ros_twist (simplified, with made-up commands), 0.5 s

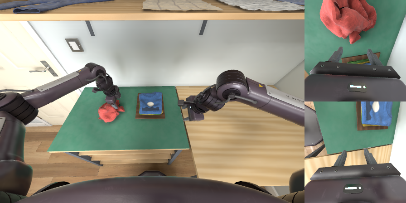R 439 -179 1021, 33 16 -93, 94 4 34, 55. L 590 243 939, 22 -2 -98, 97 -10 22, 78. Base. Head 0 50. Camera 133 0 1487, 64 0 -77, 0 -100 0

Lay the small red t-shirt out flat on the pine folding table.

right_twist: {linear: {x: 0.000, y: 0.000, z: 0.000}, angular: {x: 0.00, y: 0.00, z: 0.00}}
right_gripper: {position: 0.055}
left_twist: {linear: {x: 0.043, y: 0.001, z: -0.146}, angular: {x: 0.00, y: 0.12, z: -0.38}}
left_gripper: {position: 0.083}
cmd_vel: {linear: {x: 0.000, y: 0.000}, angular: {z: 0.000}}
head: {pan: 0.00, tilt: 0.00}
